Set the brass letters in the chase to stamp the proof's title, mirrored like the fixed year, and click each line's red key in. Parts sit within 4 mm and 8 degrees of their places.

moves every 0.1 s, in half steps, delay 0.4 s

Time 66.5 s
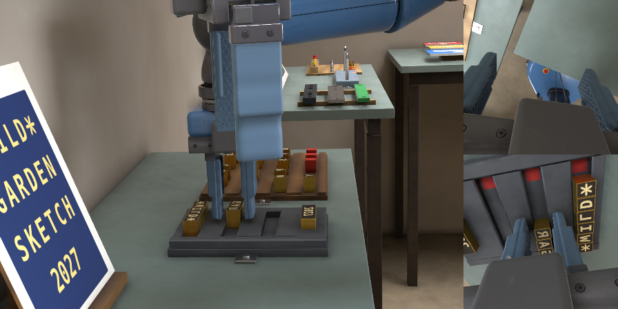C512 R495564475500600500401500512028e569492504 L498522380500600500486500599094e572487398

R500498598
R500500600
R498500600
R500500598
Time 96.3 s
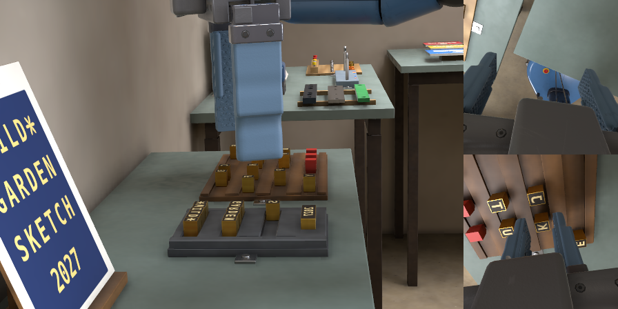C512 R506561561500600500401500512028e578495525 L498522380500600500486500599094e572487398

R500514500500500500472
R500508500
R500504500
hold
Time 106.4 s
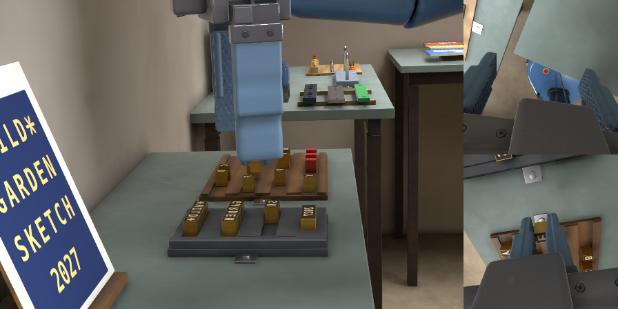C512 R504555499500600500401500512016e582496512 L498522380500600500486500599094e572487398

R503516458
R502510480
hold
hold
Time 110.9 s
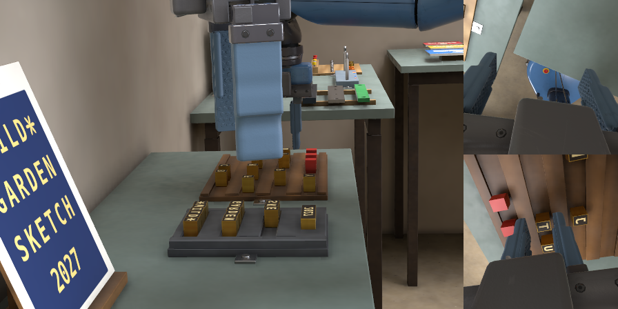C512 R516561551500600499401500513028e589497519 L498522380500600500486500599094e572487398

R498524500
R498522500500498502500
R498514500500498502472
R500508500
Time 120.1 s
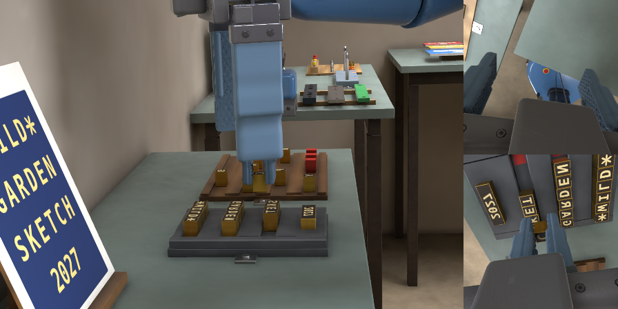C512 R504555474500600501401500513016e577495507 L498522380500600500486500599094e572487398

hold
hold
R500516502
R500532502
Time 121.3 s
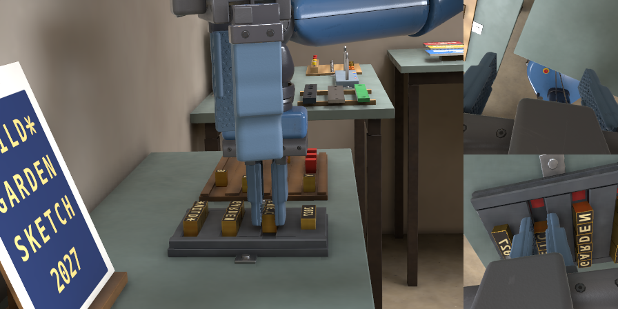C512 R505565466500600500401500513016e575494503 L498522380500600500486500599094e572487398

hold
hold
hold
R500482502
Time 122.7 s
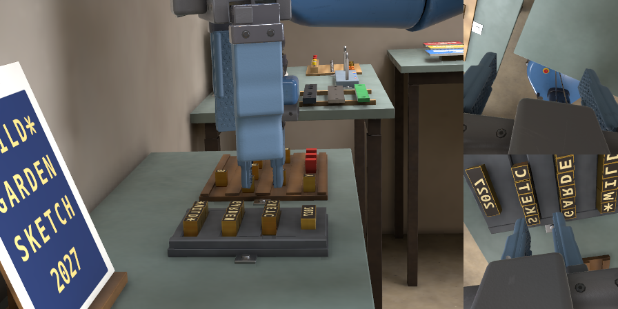C512 R504557485500600500401501513028e580496509 L498522380500600500486500599094e572487398

R498500600
R498504594
R497508586
R497512564
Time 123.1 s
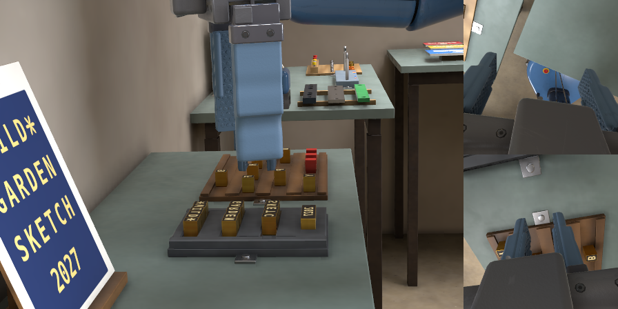C512 R504557507501600499401501513028e583496514 L498522380500600500486500599094e572487398

R499516542
R500512520
hold
R500500500500498502500
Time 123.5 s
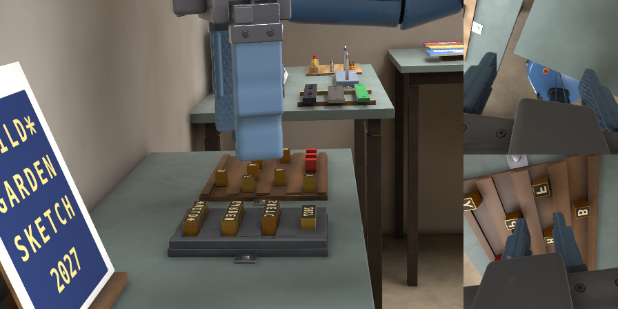C512 R503558528501600499401501513028e582496517 L498522380500600500486500599094e572487398

hold
hold
R498510500
R498520500
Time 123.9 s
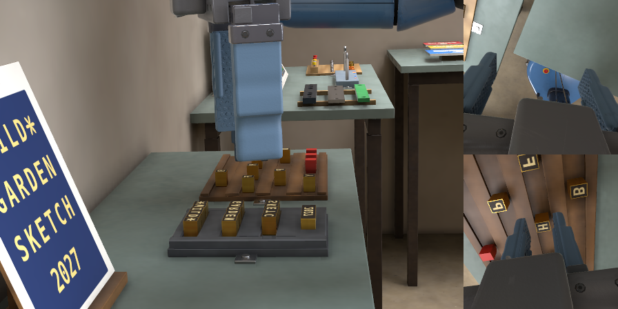C512 R503561534501600500401501513028e581496519 L498522380500600500486500599094e572487398

R500518500
R500514500500502500472
R500510500
hold
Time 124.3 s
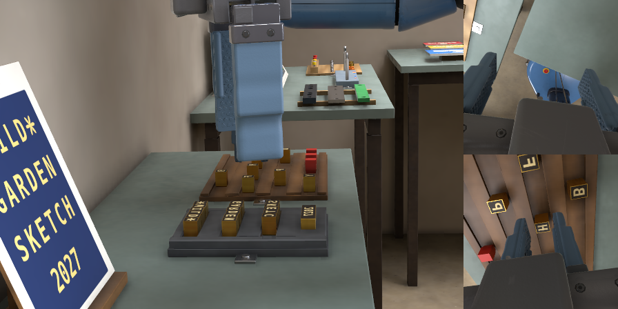C512 R503562534500600500401500512028e581496519 L498522380500600500486500599094e572487398

R500500500
R500500500
hold
hold
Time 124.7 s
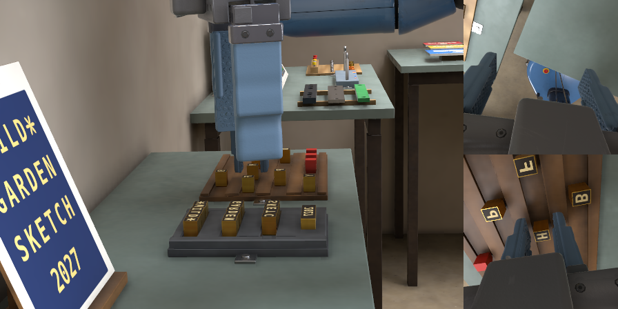C512 R502565534500600500401500513028e580496519 L498522380500600500486500599094e572487398

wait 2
R500478500
R500456494
R500450470
R501454440
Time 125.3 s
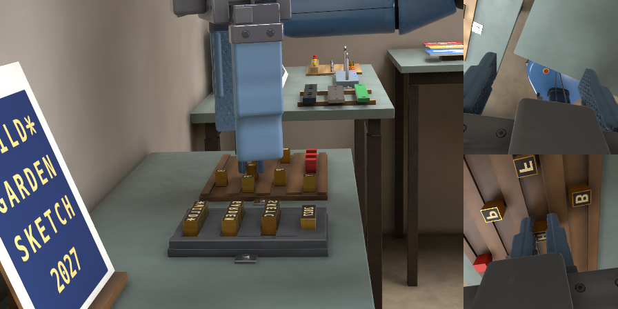C512 R502566534500600500401500513016e580496519 L498522380500600500486500599094e572487398

R501470414
R502490398
R503498390
R503500390
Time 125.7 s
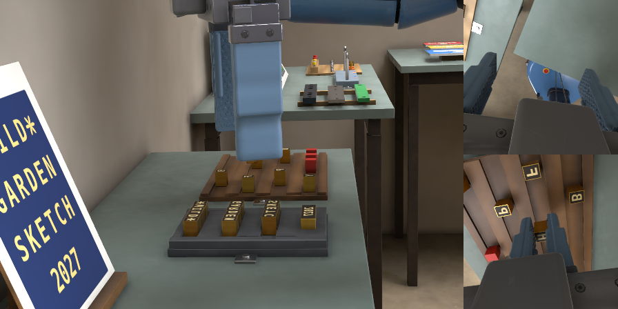C512 R502557529500600500401500513016e581496518 L498522380500600500486500599094e572487398

R503500392
R503500392
R501500390
R501500390
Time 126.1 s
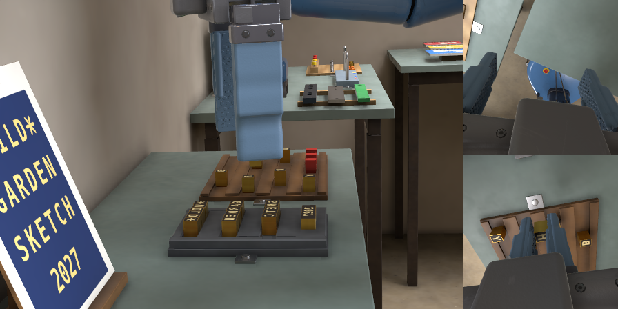C512 R503554507500600500401500513016e583496514 L498522380500600500486500599094e572487398

R503502396
R502504408
R502510430
R502516452
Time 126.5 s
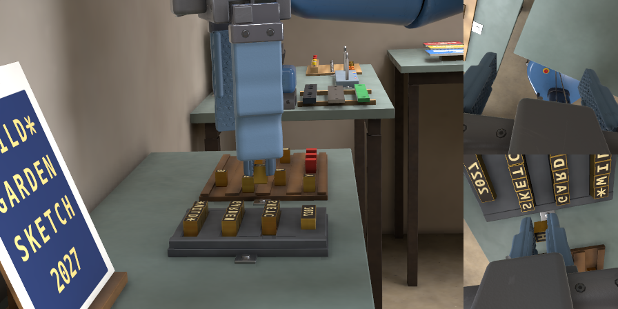C512 R504554483500600500401500513016e580496510 L498522380500600500486500599094e572487398

R500510476
R500502494500498500500
hold
R500500500500500500500
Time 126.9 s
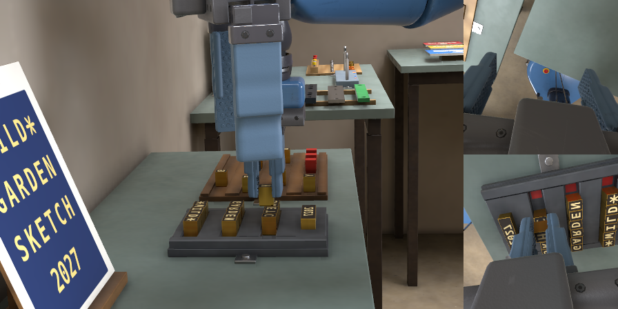C512 R505556464500600500401500513016e575494503 L498522380500600500486500599094e572487398

hold
R500502500
R500516502
R500530502
R500530500
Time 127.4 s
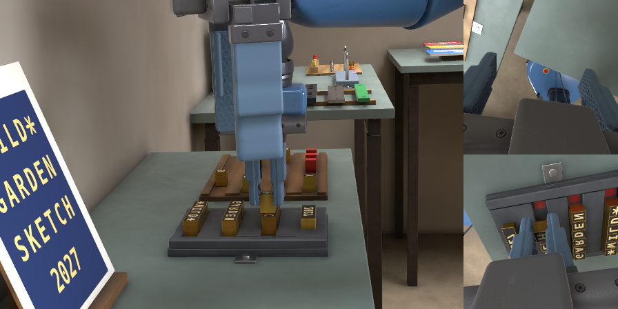C512 R505557462500600500401500513016e574493502 L498522380500600500486500599094e572487398

R502522500
R502514502
R502510502500500502512
R500504502
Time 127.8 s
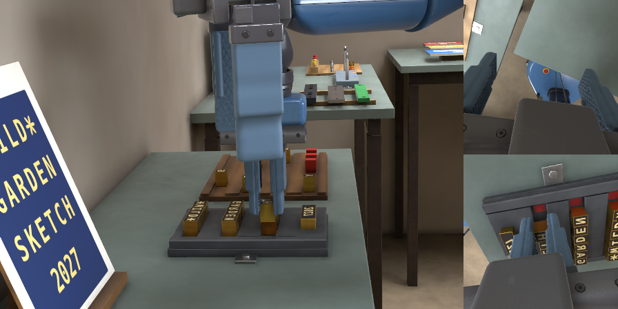C512 R505561463500600500401500513016e574493502 L498522380500600500486500599094e572487398

hold
hold
hold
hold
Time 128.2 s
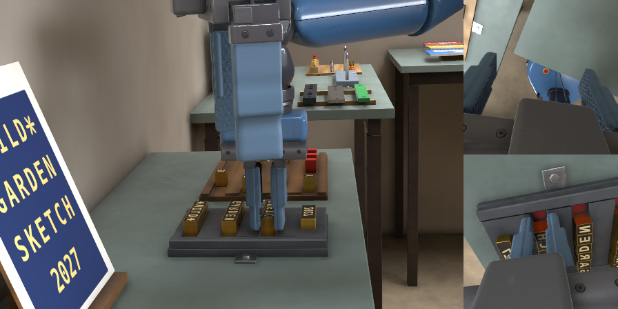C512 R505565463499600500401500513016e574493502 L498522380500600500486500599094e572487398

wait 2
R502482502
R503466510
R509466535
R519472564
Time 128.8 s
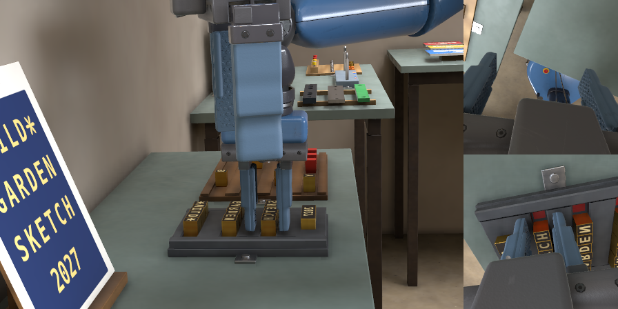C512 R505565463499600500401499513028e574493502 L498522380500600500486500599094e572487398

R525484584
R528496597
R528500601
R528500599
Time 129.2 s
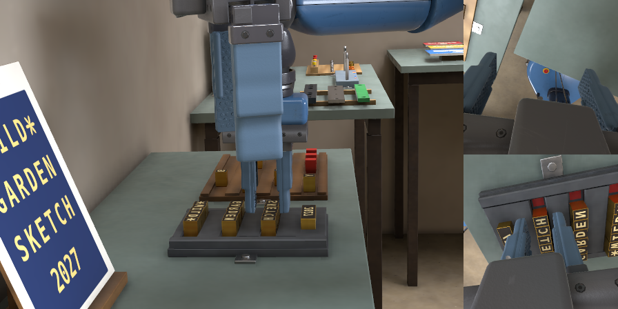C512 R505559466499600500401499513028e577494504 L498522380500600500486500599094e572487398

R528500597
R528502599
R528502599502500498500
R528500599
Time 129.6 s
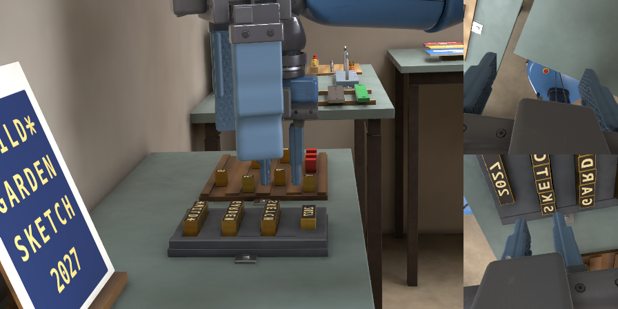C512 R511557487499600499401499513028e588497512 L498522380500600500486500599094e572487398

R526500598
R526500598
R527502592
R523508584
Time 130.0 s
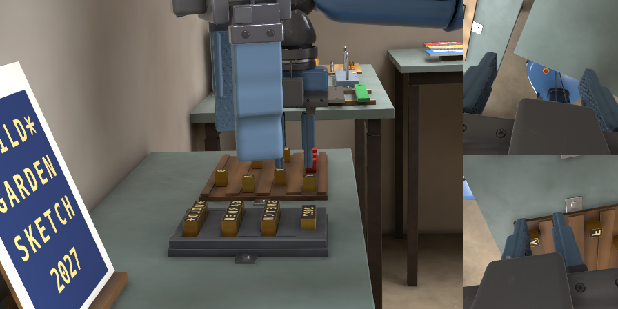C512 R517557509500600499401500513028e597498515 L498522380500600500486500599094e572487398

R517516564
R511520541
R504514520
hold
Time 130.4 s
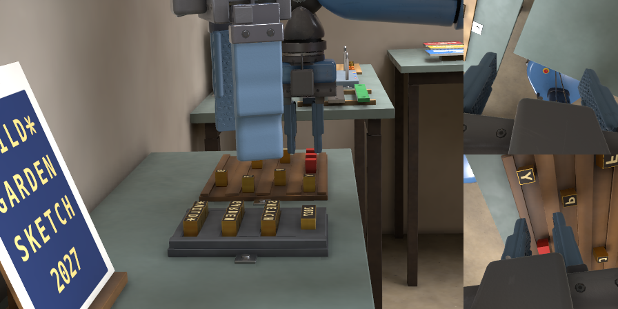C512 R523558530500600499401500513028e602497515 L498522380500600500486500599094e572487398

hold
hold
R500510500
R500520500
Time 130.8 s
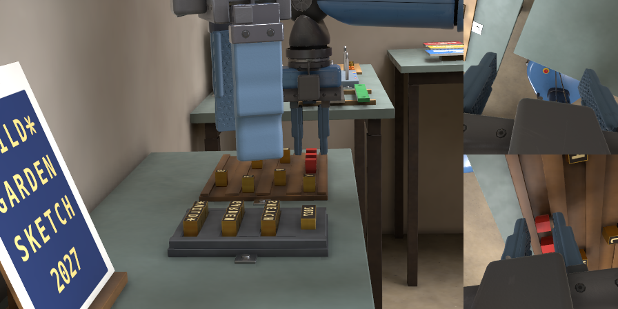C512 R526561540500600500401500513028e601497514 L498522380500600500486500599094e572487398

R498520500
R498516500500500500472
R500510500
R502504500
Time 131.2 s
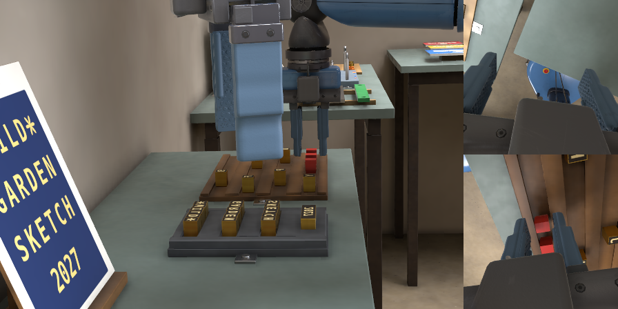C512 R526562540500600500401500513028e601497514 L498522380500600500486500599094e572487398

R502502500
hold
R500500500
hold
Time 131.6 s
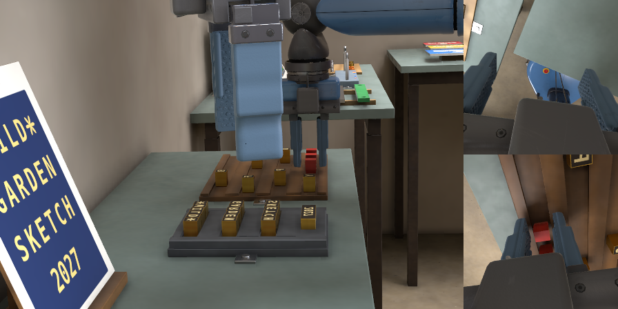C512 R525566540500600500401500513028e600497514 L498522380500600500486500599094e572487398

hold
hold
R500480500
R498458496
R486450477
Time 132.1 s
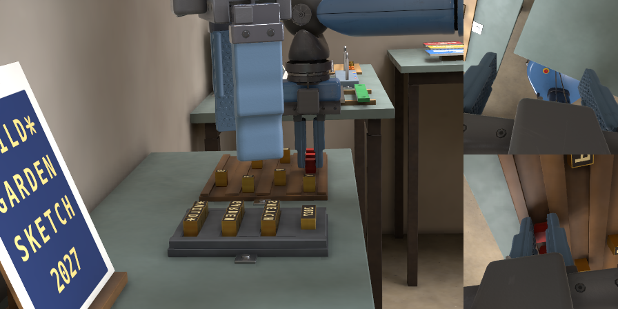C512 R525566540500600500401500513016e601497514 L498522380500600500486500599094e572487398

R474454454
R461472433
R453490418
R447498411
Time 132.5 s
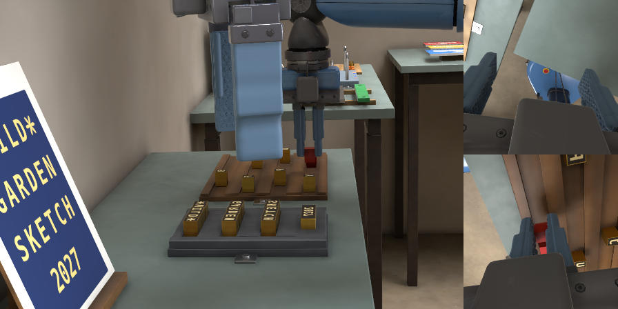C512 R525560539500600500401500513016e601497514 L498522380500600500486500599094e572487398

R447500409
R447500411
R449500412
R449500412
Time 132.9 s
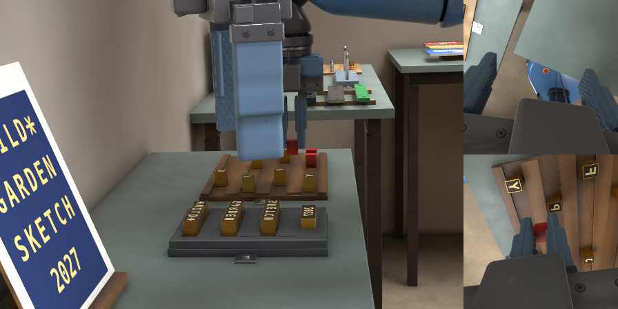C512 R516555523500600501401500513016e597498515 L498522380500600500486500599094e572487398

R449498412
R447498411
R447500411
R449500412
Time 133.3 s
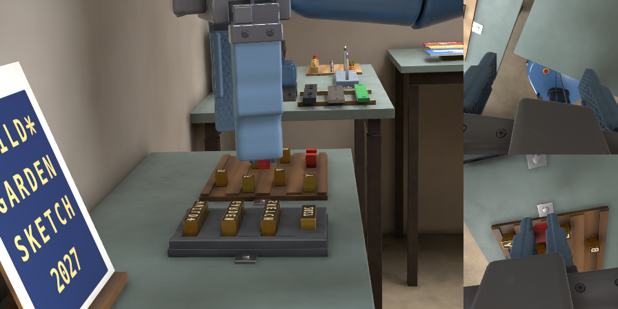C512 R505555503500600501401500513016e585497514 L498522380500600500486500599094e572487398

R451500412
R453500418
R456502426
R467510443
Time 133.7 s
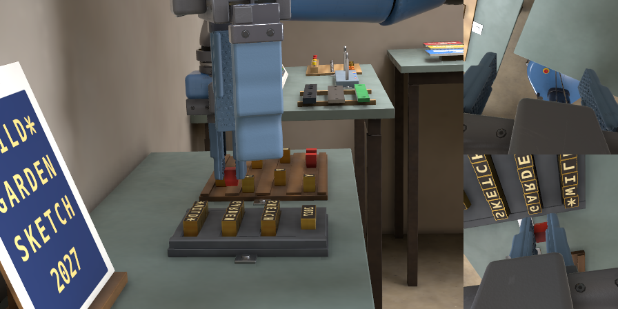C512 R493555483500600501401500513016e571493508 L498522380500600500486500599094e572487398

R479514462
R491510483
R498502496
hold
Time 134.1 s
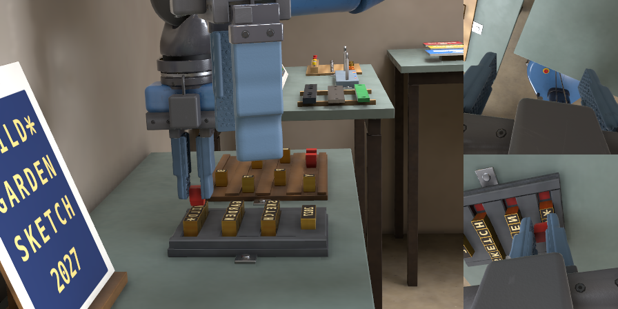C512 R483556466500600501401500513016e557486498 L498522380500600500486500599094e572487398

hold
R502516502
R502532500
R502530500
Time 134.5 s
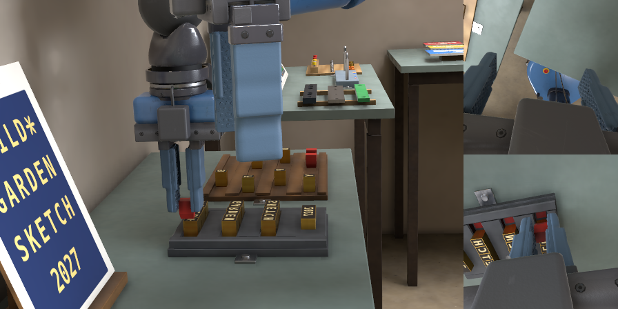C512 R481558462500600500401500513016e552483494 L498522380500600500486500599094e572487398

R500520500
R500514500
R502510500500500500517
hold
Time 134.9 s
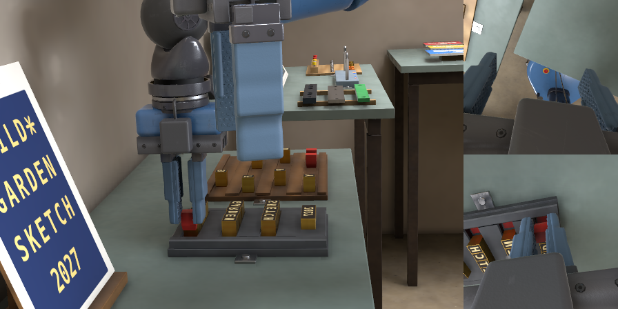C512 R482562462500600500401500513016e552482494 L498522380500600500486500599094e572487398

hold
R500500502
hold
hold
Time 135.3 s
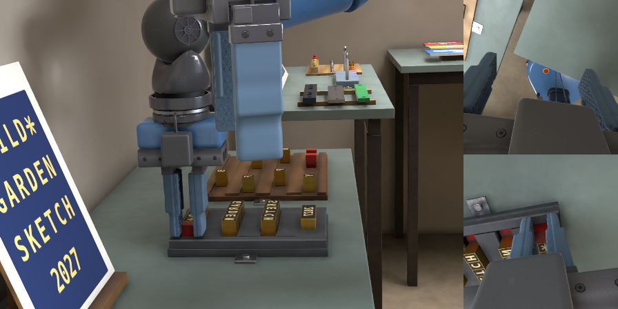C512 R482565462500600500401500513016e551481494 L498522380500600500486500599094e572487398

hold
hold
R500482498
R500470496500500500467
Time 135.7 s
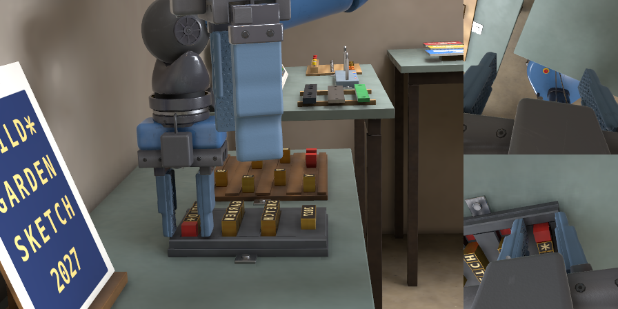C512 R482565462500600500401500513033e551481494 L498522380500600500486500599094e572487398

R502478498
hold
hold
hold
hold
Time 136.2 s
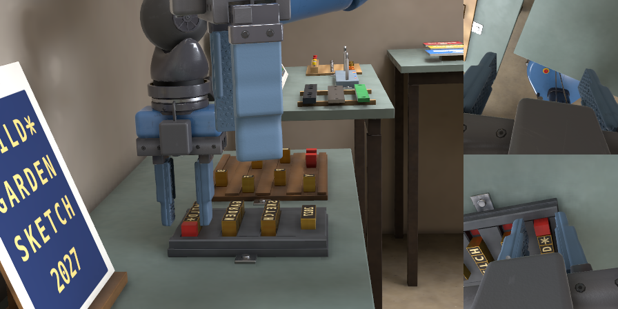C512 R482561462500600500401500513033e552482494 L498522380500600500486500599094e572487398

R500500500
R500506500
R500514500
R500518500
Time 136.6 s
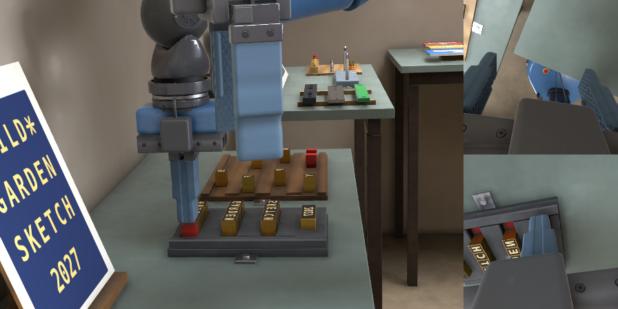C512 R482561462500600500401500513000e552482494 L498522380500600500486500599094e572487398

R500516500
R502520500
R502526500
R502528500
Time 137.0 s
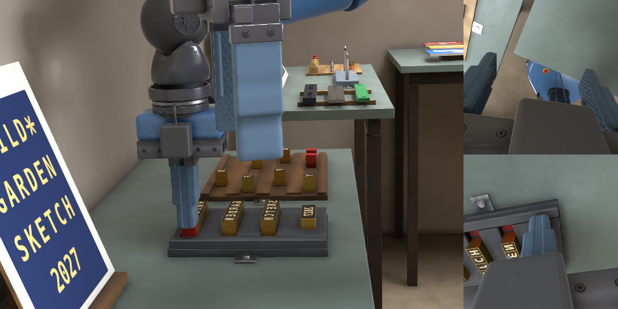C512 R482563462500600500401500513000e551482494 L498522380500600500486500599094e572487398

hold
hold
R503496506
R509470515500500500528
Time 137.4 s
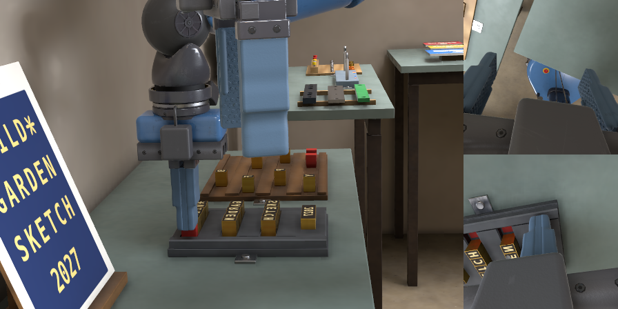C512 R482563462499600501401499513000e550480493 L499522380500600500486500599094e572487398

R519462538
R537474567
R551488586
R554496595
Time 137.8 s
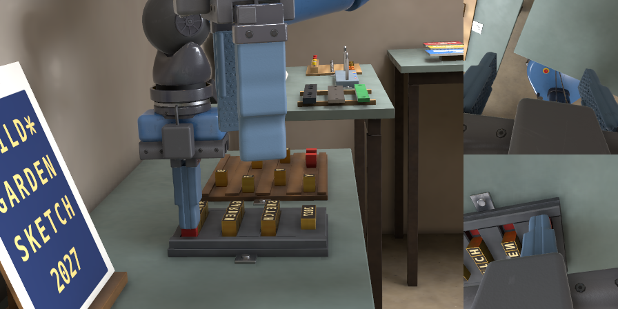C512 R482562463500600501401500513000e551482494 L498522380500600500486500599094e572487398

R552500599
R550502596500500500500
R550502594
R552500597
